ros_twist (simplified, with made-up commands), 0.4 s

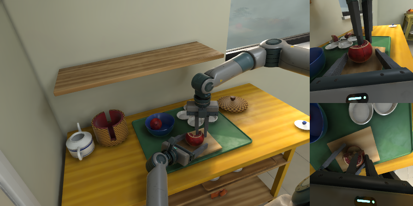R 572 27 75, -1 1 -100, -68 -73 0, 25. L 585 54 38, 20 -94 -26, -98 -21 0, 104. Base. Camera 85 535 697, 73 -43 -53, -55 -83 -10

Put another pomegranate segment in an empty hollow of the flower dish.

right_twist: {linear: {x: 0.012, y: -0.007, z: 0.000}, angular: {x: -0.01, y: -0.01, z: 0.50}}
right_gripper: {position: 0.019}
left_twist: {linear: {x: 0.000, y: 0.000, z: -0.001}, angular: {x: -0.01, y: 0.01, z: -0.07}}
left_gripper: {position: 0.104}
cmd_vel: {linear: {x: 0.000, y: 0.000}, angular: {z: 0.000}}
